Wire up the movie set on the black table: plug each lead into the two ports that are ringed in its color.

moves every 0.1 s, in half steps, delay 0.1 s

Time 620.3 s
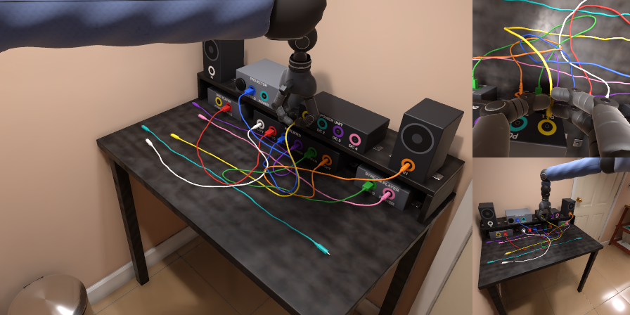C536 R546654504502600502425500566000t500487659i515509660m485511661e517537401

R511494509501500498500
R509494507
R508496503
R502500501
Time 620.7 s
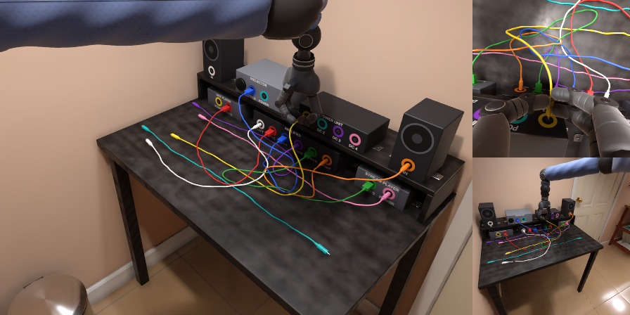C536 R548654507502600503425500566000t500487659i515509660m485511661e516537403

R500502500
R500500500
R500500500
hold
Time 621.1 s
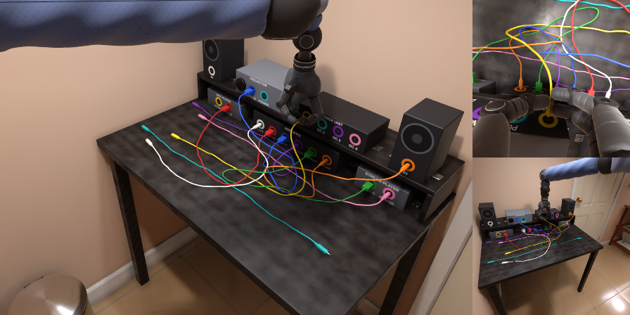C536 R549655507502600503425500566000t500487659i515509660m485511661e516538404

R498498499
R500496500
R502494501
R503492502t500519487i500485491m500483490
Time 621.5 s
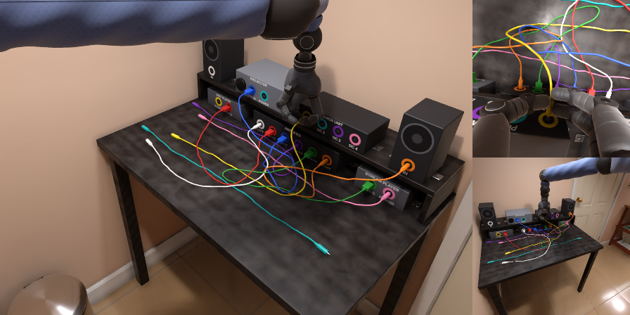C536 R549656507502600502425500566000t500487659i515509660m485511661e515538405

Rt500521485i500483489m500481488
Rt500523483i500481488m500479487
R500496500t500524482i500480487m500478486
hold
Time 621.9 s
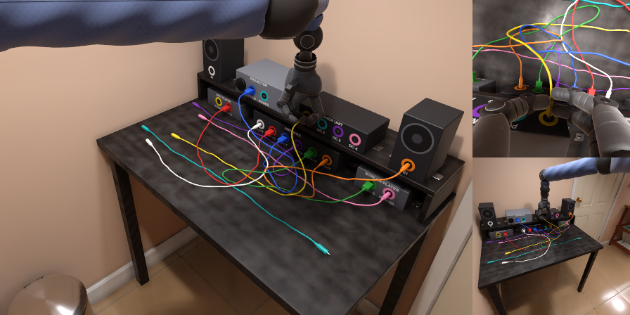C536 R550655508502600502425500566000t500487659i515508661m485511661e515538405

hold
hold
R502496501
R505494504
R508494506
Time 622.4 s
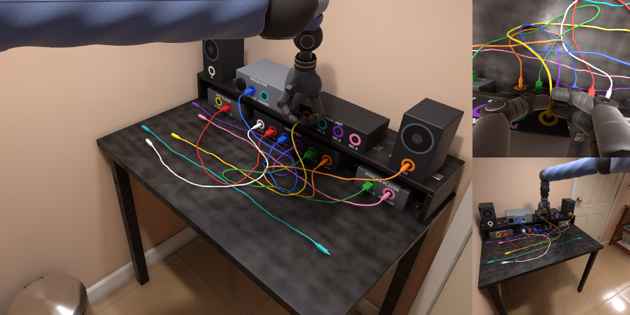C536 R550655508502600502425500566000t500487659i515508661m485511661e515538406

R508494509
R510494510
R508496509
R511496511
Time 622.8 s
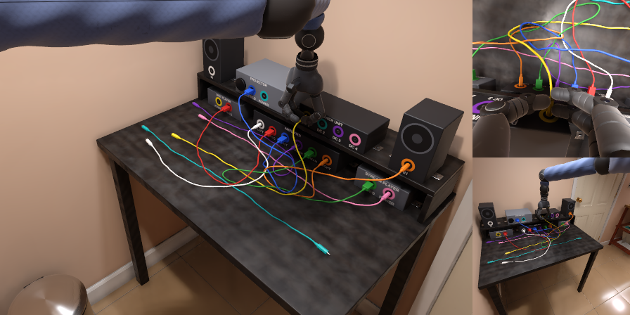C536 R551655509502600502425500566000t500487659i515508660m485511661e514539408

R514496514
R514496514
R514496514
R514496511
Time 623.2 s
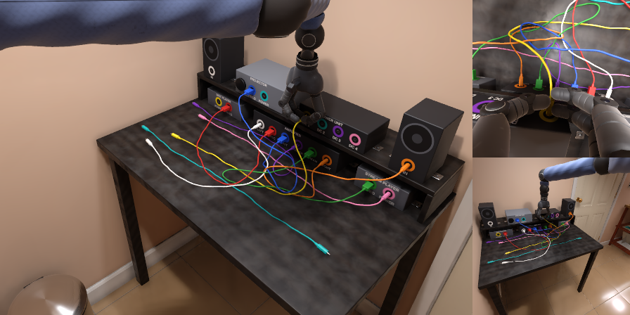C536 R551655509502600502425500566000t500487659i515509660m485511661e514539409

R511496509
R506496505
R503496502
R500496500
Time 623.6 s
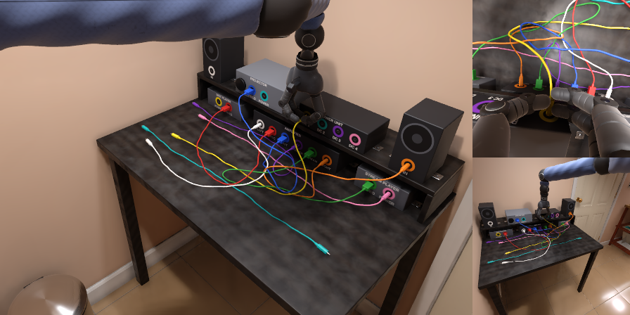C536 R551655509502600502425500566000t500487659i515508660m485511661e514539408

hold
hold
hold
hold
